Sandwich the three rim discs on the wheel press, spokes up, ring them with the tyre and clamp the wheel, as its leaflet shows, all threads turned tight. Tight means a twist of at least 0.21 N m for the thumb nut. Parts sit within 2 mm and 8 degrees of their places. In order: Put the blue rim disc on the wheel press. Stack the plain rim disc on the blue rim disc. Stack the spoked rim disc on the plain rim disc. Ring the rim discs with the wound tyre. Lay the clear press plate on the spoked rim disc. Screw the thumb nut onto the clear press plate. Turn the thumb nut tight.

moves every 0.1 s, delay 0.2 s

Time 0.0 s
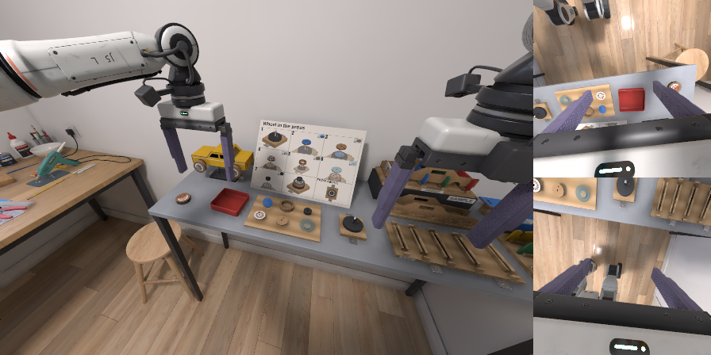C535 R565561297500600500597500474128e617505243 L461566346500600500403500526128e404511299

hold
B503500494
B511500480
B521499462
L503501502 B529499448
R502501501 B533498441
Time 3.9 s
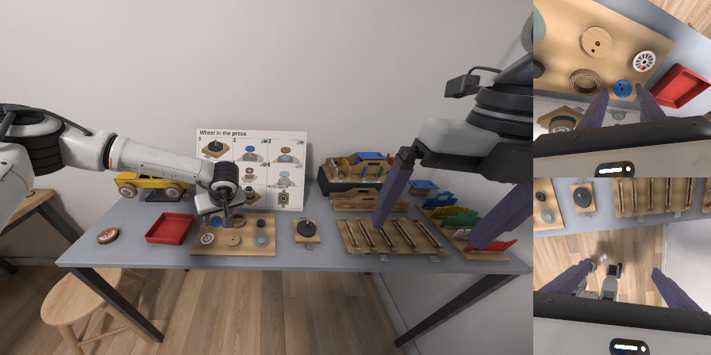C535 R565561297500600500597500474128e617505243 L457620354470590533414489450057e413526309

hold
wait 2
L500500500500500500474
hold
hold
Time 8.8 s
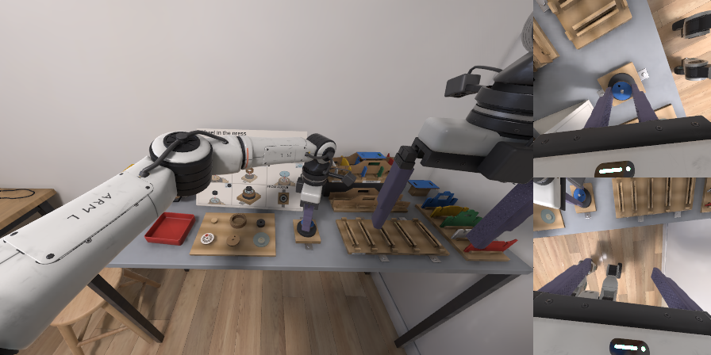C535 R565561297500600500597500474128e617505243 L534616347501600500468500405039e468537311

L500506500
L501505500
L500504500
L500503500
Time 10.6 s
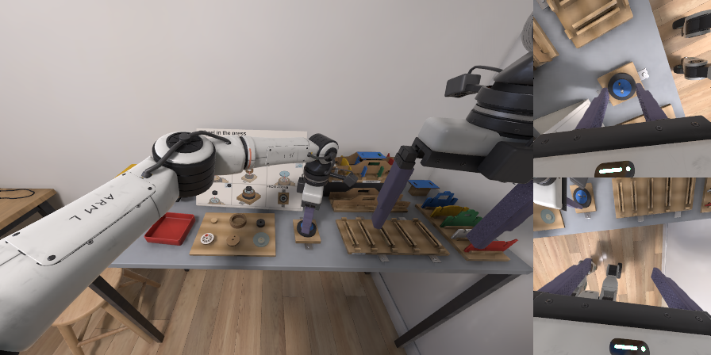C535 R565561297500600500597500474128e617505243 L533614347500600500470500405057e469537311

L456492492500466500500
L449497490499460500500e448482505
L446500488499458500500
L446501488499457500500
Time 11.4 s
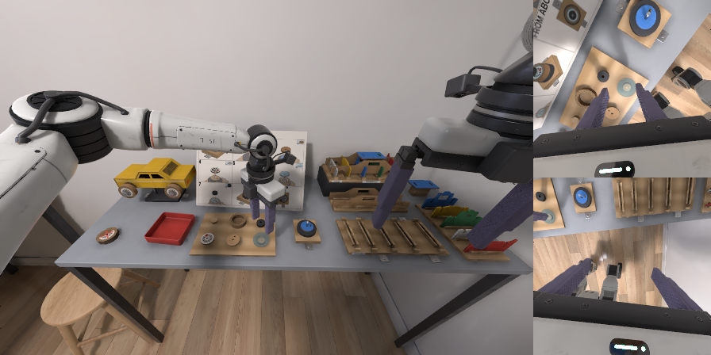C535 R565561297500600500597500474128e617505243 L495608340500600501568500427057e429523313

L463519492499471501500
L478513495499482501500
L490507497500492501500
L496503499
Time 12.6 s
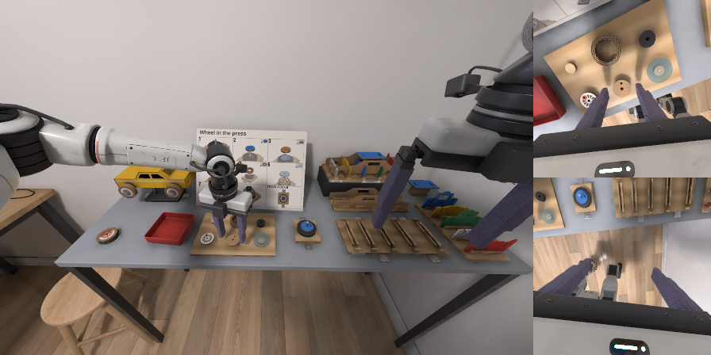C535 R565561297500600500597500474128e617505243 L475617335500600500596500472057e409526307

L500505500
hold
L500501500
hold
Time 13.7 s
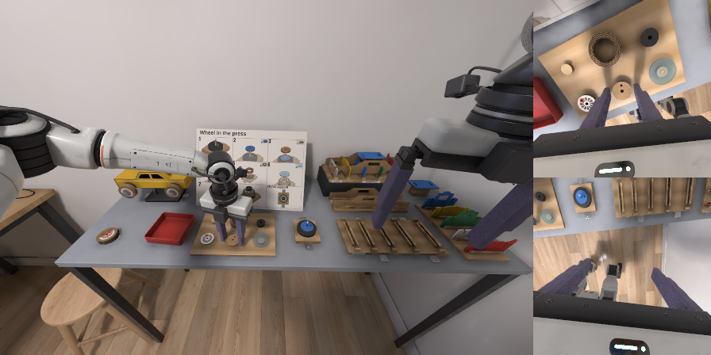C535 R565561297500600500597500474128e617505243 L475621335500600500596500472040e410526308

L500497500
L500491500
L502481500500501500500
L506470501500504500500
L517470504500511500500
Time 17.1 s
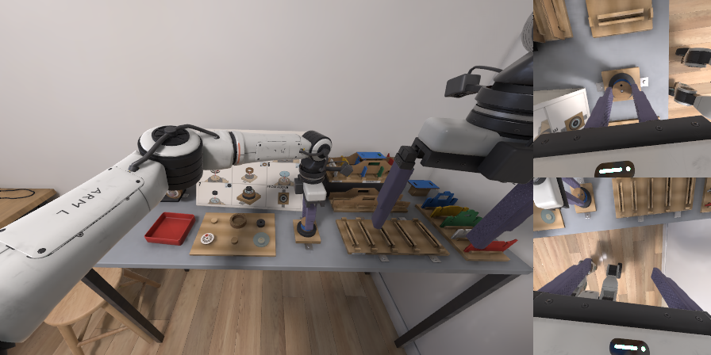C535 R565561297500600500597500474128e617505243 L534613347506600500501500400040e464535313

L501506500
L500506500
L500505500
L500504500
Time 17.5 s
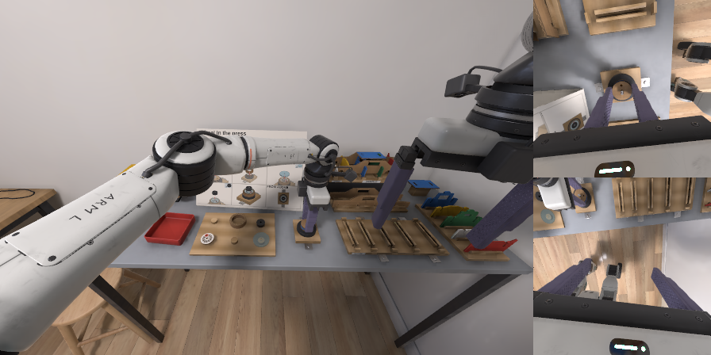C535 R565561297500600500597500474128e616505244 L534616347500600500501500400040e469537311

L500503500
hold
hold
L500502500499501501517
hold
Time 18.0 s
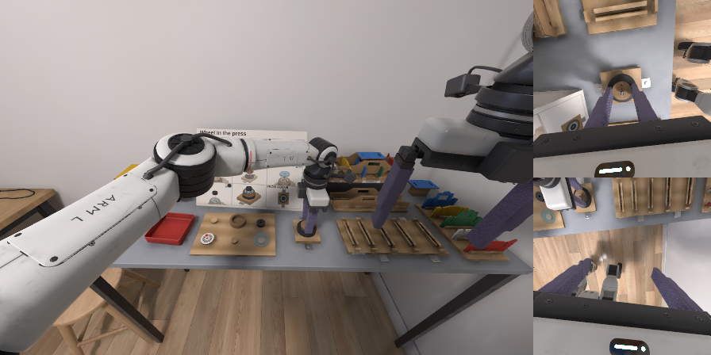C535 R565561297500600500597500474128e617505244 L534617347500600500501500400040e469537311

L500501500500500500500
hold
hold
L500495500
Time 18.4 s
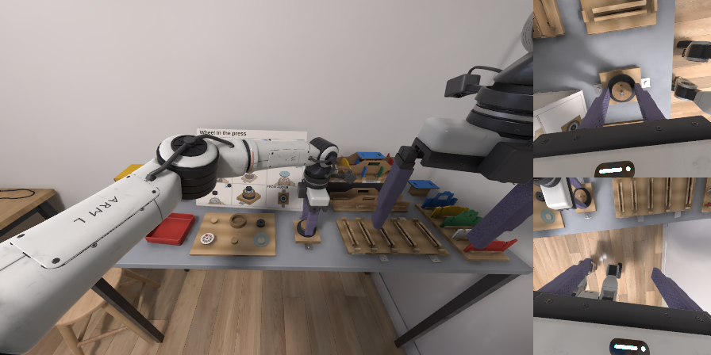C535 R565561297500600500597500474128e617505243 L534618347499600499500499400057e470538311

L500488500500499500500
L496479500500496500500
L488475498500491500500
L472480496500480500500
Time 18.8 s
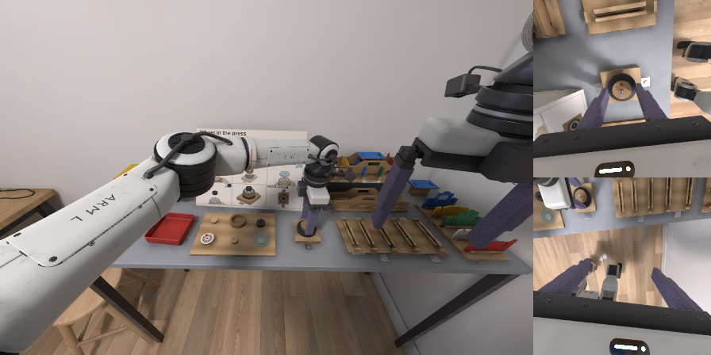C535 R565561297500600500597500474128e617505243 L534615347500600500501500400057e469536311

L457490495500468500500
L446497494500460500500e443481506
L440499492499456500500
L439500491499455500500
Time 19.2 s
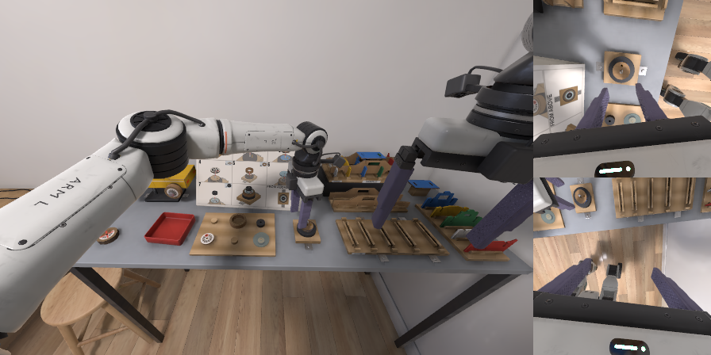C535 R565561297500600500597500474128e617505243 L523607346500600501530501405057e455529314

L439501491499454500500
L438501492499454501500
L438501492499454501500
L439505492499454501500e449496481
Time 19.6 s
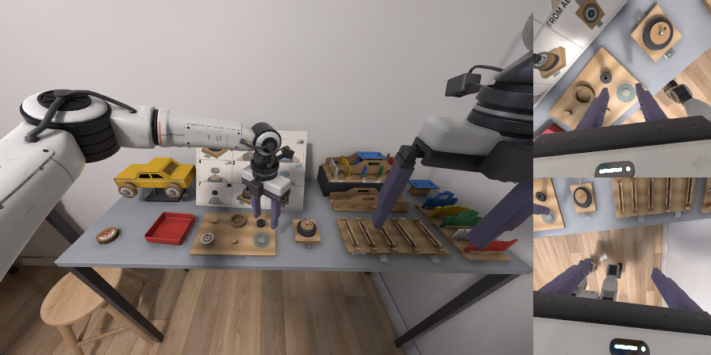C535 R565561297500600500597500474128e617505243 L497607342501600501583500444057e429522313

L439511492499455500500e453500479
L443517493499458501500
L451521493499463501500
L467517495499475501500e474514486
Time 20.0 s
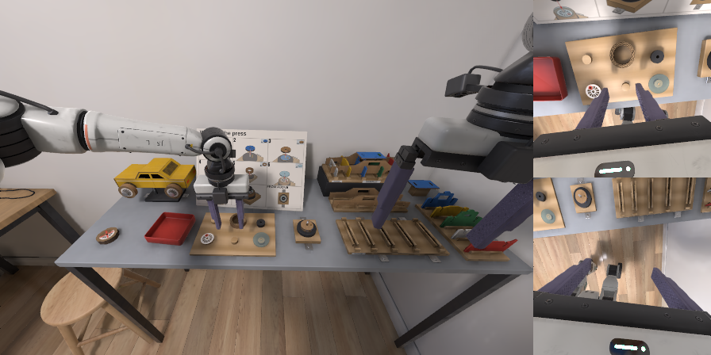C535 R565561297500600500597500474128e617505243 L470609339501600501599499510057e406521304

L482510497500487501500e486514493
L493504499500495501500
hold
L500500501500500500500
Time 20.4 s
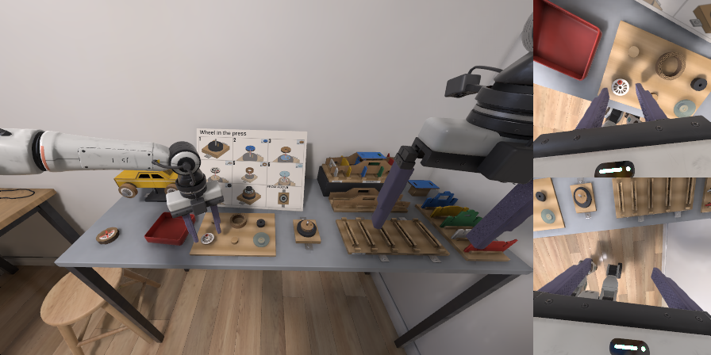C535 R565561297500600500597500474128e617505243 L455616336500600500588500548057e394526298

hold
L500501500
L500505499
L500510499
L500511500
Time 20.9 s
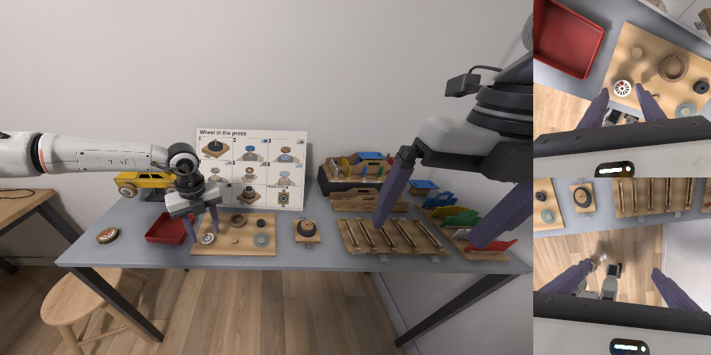C535 R565561297500600500597500474128e617505243 L454616336500600500587500549057e394527297

L500508500
hold
hold
hold
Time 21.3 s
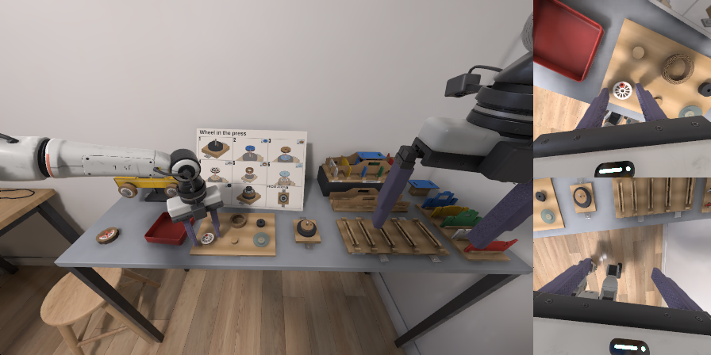C535 R565561297500600500597500474128e617505243 L454620336500600500587500549057e394528298

L500500500500500500474
hold
hold
hold
hold
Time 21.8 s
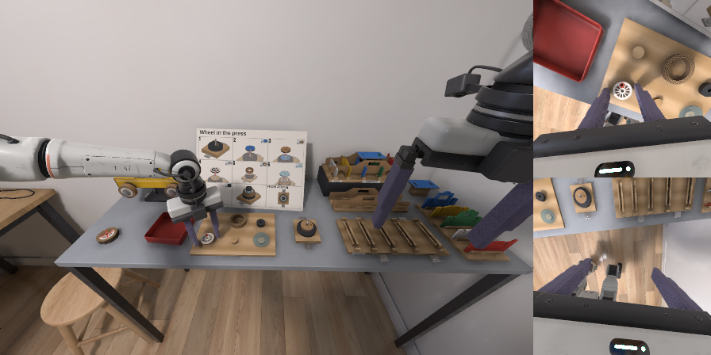C535 R565561297500600500597500474128e617505243 L454621336500600500587500549042e394528298

hold
L500497500
L500491500
L503481501500502500500
L507470501500505500500
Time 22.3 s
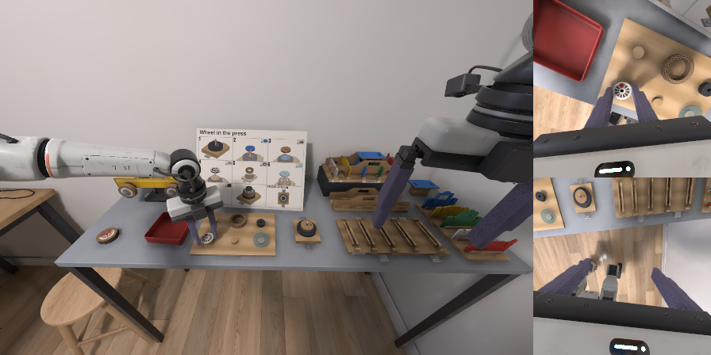C535 R565561297500600500597500474128e617505243 L454620336500600500587500549040e394528298

L519471502500513500500
L536480505500525499500
L549491507500536499500e537491522
L556497508500541499500
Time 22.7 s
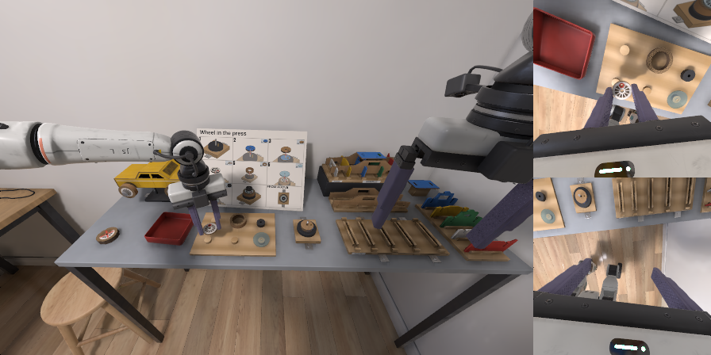C535 R565561297500600500597500474128e617505244 L460608337501600500593499536040e396525299

L560499509501543498500
L561500508502544497500
L560501508502544497500
L560501509502544498500
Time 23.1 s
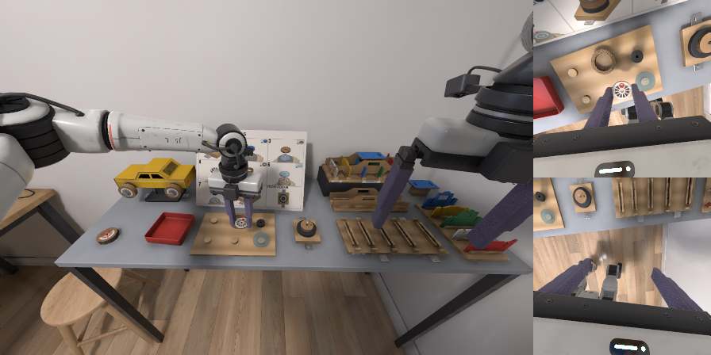C535 R565561297500600500597500474128e617505243 L485607341502600499596498474040e415523309

L561500509503544498500
L561501509503544497500
L558502509503542497500
L553504508503539498500
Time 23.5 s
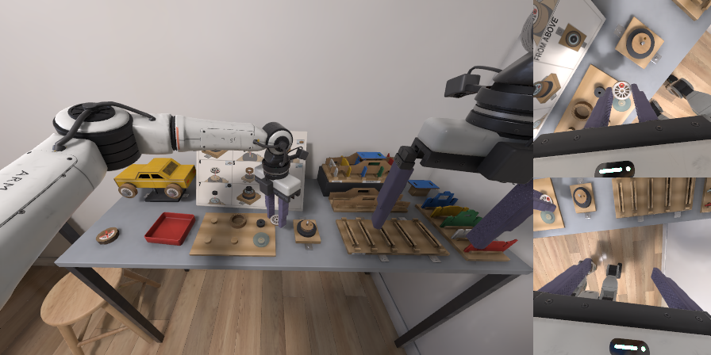C535 R565561297500600500597500474128e617505243 L512607344504600500559497419040e438527315

L541504507503530498500
L524502505503518498500
L510502504502508499500
L503505502
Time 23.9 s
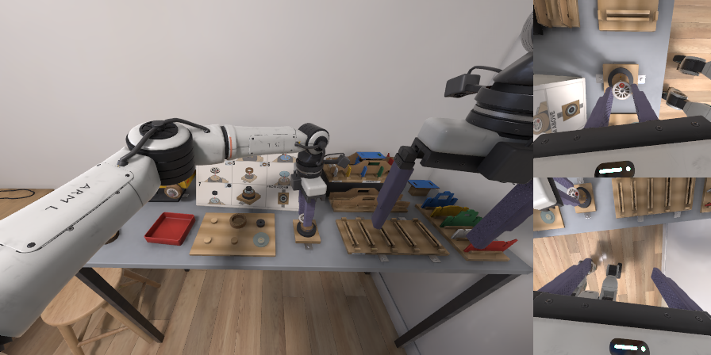C535 R565561297500600500597500474128e616505243 L532609347506600499511499401040e460533313

L501506501
hold
hold
hold
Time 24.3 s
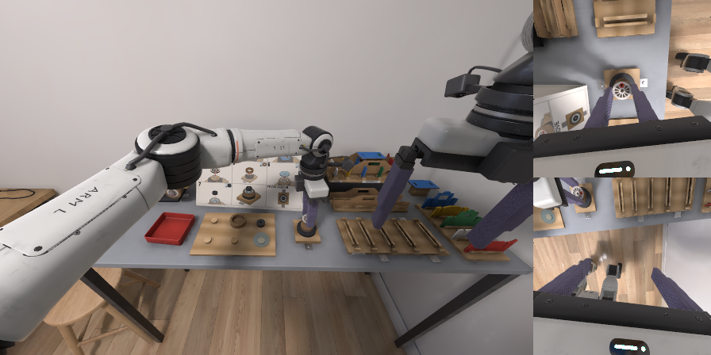C535 R565561297500600500597500474128e617505243 L534610347507600500507500400040e463535313

hold
L499501499
L500502499
L500504500
L500506500
L499505500
